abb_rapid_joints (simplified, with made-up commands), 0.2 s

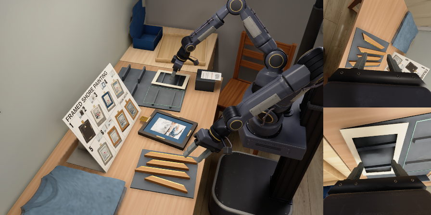R joints -4 46 -2 91 -40 29 31, 592 -182 62, 34 1 -94, -3 100 0, 82. L joints -17 -14 -62 127 140 -14 97, 317 500 177, 52 27 -81, 71 38 59, 59. Torso joints 467. Base. Camera 201 1277 1080, 23 -73 -65, -95 -31 1
T_ROB_R: MoveAbsJ [-3.9,45.7,-1.8,91.5,-40.2,28.5,31.0], v10, fine, tool0;
T_ROB_R: g_MoveTo 82.1;
T_ROB_L: MoveAbsJ [-17.1,-13.7,-62.2,126.7,140.1,-13.7,97.0], v10, fine, tool0;
T_ROB_L: g_MoveTo 58.7;
Set_torso [467.3];
Set_base [0.0,0.0,0.0];

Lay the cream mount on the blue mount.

T_ROB_R: MoveAbsJ [-3.9,47.2,-2.3,90.8,-40.5,27.6,31.4], v50, fine, tool0;
Set_base [0.0,0.1,0.0];
